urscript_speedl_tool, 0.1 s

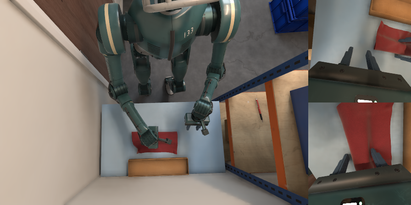R 19 1014 -31, 17 98 1, 1 1 -100, 66. L 210 938 15, -1 91 -41, -100 -1 1, 40. Base. Camera 1032, 1 99 16, 100 -1 0

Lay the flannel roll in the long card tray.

speedl(in_tool([0.000, 0.000, 0.000, 0.00, 0.00, 0.00]), a=5) # right
rq_move(109) # right
speedl(in_tool([0.000, 0.000, 0.000, 0.00, 0.00, 0.00]), a=5) # left
rq_move(163) # left
set_base([0.000, 0.000, 0.00])
